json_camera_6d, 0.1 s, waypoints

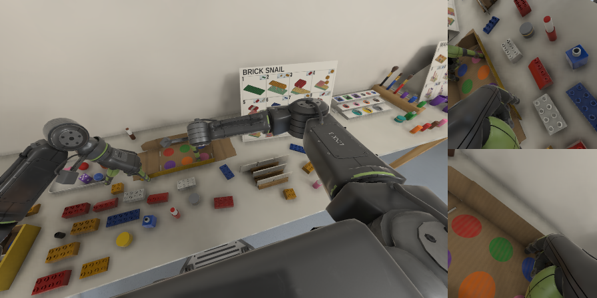R -119 3 644, -2 62 78, -29 -75 59, 72, tips 15 -14 123, 15 103 124, 6 43 74, -10 40 66, -22 39 60. L -323 108 509, -32 67 67, -90 0 -43, 72, tips 15 12 123, 15 -106 124, 6 -43 75, -10 -40 67, -21 -39 60. Base. Head -15 51. Camera 516, 0 -63 -78
{"right": {"position": [-0.119, 0.003, 0.644], "rotation": [-0.957, 0.215, -0.194, -0.289, -0.751, 0.594], "gripper": 0.072, "thumb": [0.015, -0.014, 0.123], "index": [0.015, 0.103, 0.124], "middle": [0.006, 0.043, 0.074], "ring": [-0.010, 0.040, 0.066], "little": [-0.022, 0.039, 0.060]}, "left": {"position": [-0.323, 0.108, 0.509], "rotation": [0.282, 0.746, -0.604, -0.904, -0.004, -0.428], "gripper": 0.072, "thumb": [0.015, 0.012, 0.123], "index": [0.015, -0.106, 0.124], "middle": [0.006, -0.043, 0.075], "ring": [-0.010, -0.040, 0.067], "little": [-0.021, -0.039, 0.060]}, "base": [0.000, 0.000, 0.000], "head": [-0.264, 0.894]}

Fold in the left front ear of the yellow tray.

{"right": {"position": [-0.117, 0.012, 0.650], "rotation": [-0.954, 0.227, -0.193, -0.299, -0.739, 0.604], "gripper": 0.056, "thumb": [0.016, -0.006, 0.124], "index": [0.018, 0.092, 0.127], "middle": [0.006, 0.044, 0.074], "ring": [-0.010, 0.040, 0.066], "little": [-0.021, 0.039, 0.058]}, "left": {"position": [-0.329, 0.086, 0.527], "rotation": [0.290, 0.743, -0.603, -0.904, 0.005, -0.428], "gripper": 0.071, "thumb": [0.015, 0.012, 0.123], "index": [0.015, -0.105, 0.123], "middle": [0.007, -0.043, 0.075], "ring": [-0.010, -0.039, 0.066], "little": [-0.021, -0.039, 0.060]}, "base": [-0.001, 0.000, 0.000], "head": [-0.253, 0.892]}
